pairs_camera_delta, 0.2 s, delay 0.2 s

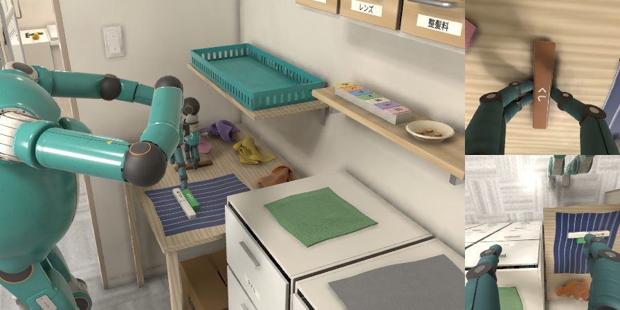R -156 44 1342, 3 90 44, -39 -39 83, 126, tips 0 -75 146, 12 74 147, -12 74 147. L -150 34 1896, 3 90 43, 36 39 -85, 24, tips 0 20 144, 12 -21 146, -12 -21 146. Base. Camera 868, -3 -90 -43

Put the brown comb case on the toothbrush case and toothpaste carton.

R: position x=+0 y=+0 z=+0 | L: position x=-1 y=-10 z=-6 rotation rx=+0.0 ry=-0.4 rz=-0.2 grip=-15 thumb thumb_x=+0 thumb_y=-7 thumb_z=-2 index index_x=+0 index_y=+4 index_z=-1 middle middle_x=+0 middle_y=+5 middle_z=-1 | base forward=+0 left=+0 turn_left=+0.0
